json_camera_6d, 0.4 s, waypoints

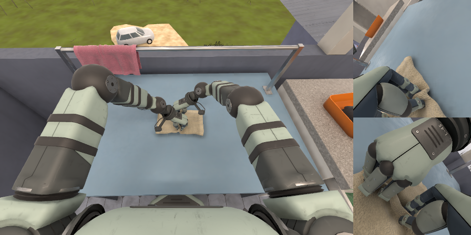R 14 -15 788, 0 54 84, -100 0 -1, 4, tips 13 27 104, 18 44 106, 5 44 106, -10 39 103. L 20 54 745, 0 54 84, -100 0 0, 4, tips 11 -27 105, 18 -43 106, 4 -44 105, -11 -39 103. Base. Head 0 57. Camera 1475, 0 -54 -84
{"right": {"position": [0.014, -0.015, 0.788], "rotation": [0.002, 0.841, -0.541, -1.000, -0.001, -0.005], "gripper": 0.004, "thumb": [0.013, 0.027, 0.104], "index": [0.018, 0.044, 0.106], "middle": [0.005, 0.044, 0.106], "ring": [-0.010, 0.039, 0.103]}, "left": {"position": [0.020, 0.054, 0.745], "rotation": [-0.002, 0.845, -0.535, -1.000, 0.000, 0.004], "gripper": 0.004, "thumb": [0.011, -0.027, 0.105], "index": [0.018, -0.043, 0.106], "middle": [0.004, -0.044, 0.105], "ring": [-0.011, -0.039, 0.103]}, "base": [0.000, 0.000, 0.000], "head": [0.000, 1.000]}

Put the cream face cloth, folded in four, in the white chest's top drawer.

{"right": {"position": [0.016, -0.014, 0.789], "rotation": [0.001, 0.840, -0.543, -1.000, 0.001, -0.001], "gripper": 0.000, "thumb": [0.018, 0.065, 0.083], "index": [0.014, 0.019, 0.092], "middle": [0.005, 0.029, 0.098], "ring": [-0.010, 0.039, 0.102]}, "left": {"position": [0.018, 0.056, 0.745], "rotation": [0.001, 0.841, -0.540, -1.000, 0.001, -0.001], "gripper": 0.000, "thumb": [0.018, -0.066, 0.082], "index": [0.015, -0.019, 0.092], "middle": [0.004, -0.033, 0.099], "ring": [-0.009, -0.033, 0.100]}, "base": [0.000, 0.000, 0.000], "head": [-0.001, 1.000]}
